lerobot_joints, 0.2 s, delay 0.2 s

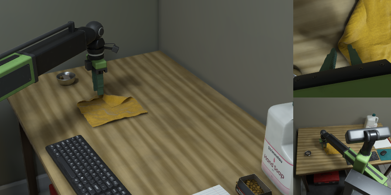R joints -72 253 0 -90 33, 272 736 45, 1 0 -100, 64 -77 0, 34. Torso joints 476. Camera 887 -944 948, -21 86 -47, 97 23 -1
{"j1.pos": -72.5, "j2.pos": 252.7, "j3.pos": 0.4, "j4.pos": -90.2, "j5.pos": 32.9, "grip.pos": 31, "t1.pos": 476.4}

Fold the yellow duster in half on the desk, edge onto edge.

{"j1.pos": -73.5, "j2.pos": 261.3, "j3.pos": 0.4, "j4.pos": -90.1, "j5.pos": 33.9, "grip.pos": 45, "t1.pos": 476.4}
